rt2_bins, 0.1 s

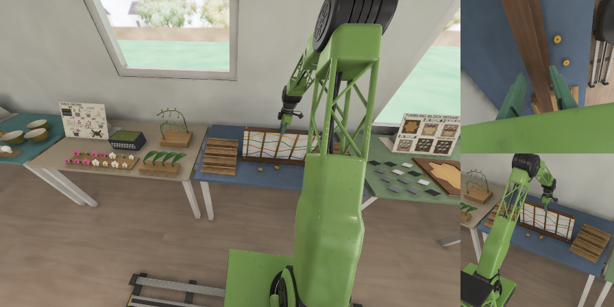R 861 -35 1001, 0 -1 -100, -100 -1 0, 42. Base. Camera 22 204 1588, 71 8 -70, 11 -99 0

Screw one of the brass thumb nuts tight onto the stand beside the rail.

0 124 130 136 128 128 128 151 128 128 128
